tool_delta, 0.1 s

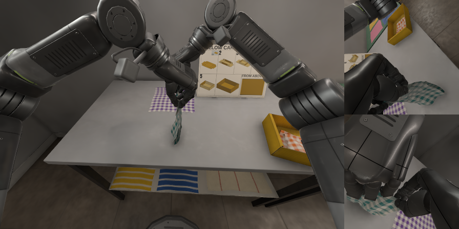R 14 214 360, -1 100 -1, -100 -1 1, 0, tips 15 40 124, 22 51 126, 5 50 125, -12 47 122, -28 49 109. L 22 214 272, -1 98 20, -100 -2 1, 0, tips 12 -37 125, 19 -50 125, 4 -50 127, -13 -47 121, -27 -49 109. Base. Head 2 34. Camera 1270, 0 69 73, 100 1 0

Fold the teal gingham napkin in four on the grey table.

R501479512498500500500t504534481i497476488m500489494r500500500l500501500 L503479511498500500501t507464482i500521490m501512493r500500500l500500500 E499500
